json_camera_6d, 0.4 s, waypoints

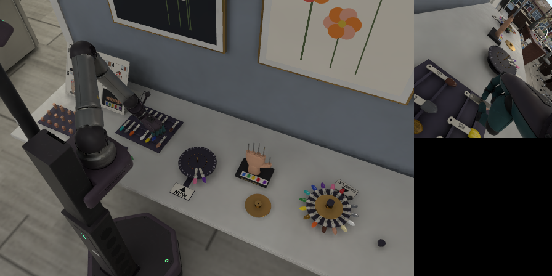R -248 -20 1884, 4 63 77, 89 33 -32, 1, tips 17 35 106, 19 56 108, 7 45 63, -10 42 56, -22 42 51. Base. Camera 1501, -4 -63 -78
{"arm": {"position": [-0.248, -0.020, 1.884], "rotation": [0.461, -0.697, 0.549, 0.887, 0.334, -0.320], "gripper": 0.001, "thumb": [0.017, 0.035, 0.106], "index": [0.019, 0.056, 0.108], "middle": [0.007, 0.045, 0.063], "ring": [-0.010, 0.042, 0.056], "little": [-0.022, 0.042, 0.051]}, "base": [0.000, 0.000, 0.000]}

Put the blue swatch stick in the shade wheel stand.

{"arm": {"position": [-0.151, 0.017, 1.793], "rotation": [0.023, -0.761, 0.648, 0.999, -0.008, -0.045], "gripper": 0.000, "thumb": [0.018, 0.040, 0.104], "index": [0.019, 0.051, 0.106], "middle": [0.007, 0.045, 0.063], "ring": [-0.011, 0.042, 0.056], "little": [-0.022, 0.042, 0.050]}, "base": [0.000, 0.000, 0.000]}
